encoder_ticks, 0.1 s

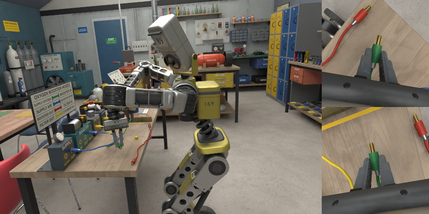R joints 112 33 -120 112 -84 89 -10, 390 -199 70, -2 -38 -93, -99 11 -2, 15. L joints 106 31 -112 109 -79 94 10, 370 172 71, -15 34 -93, 90 44 2, 15. Torso joints 329. Base. Camera 74 1134 520, 8 -96 -27, -100 -7 -7
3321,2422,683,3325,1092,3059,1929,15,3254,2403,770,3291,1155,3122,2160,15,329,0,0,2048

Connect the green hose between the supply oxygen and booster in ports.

3336,2382,702,3313,1092,3062,1872,0,3271,2409,777,3295,1125,3136,2054,0,331,0,0,2048
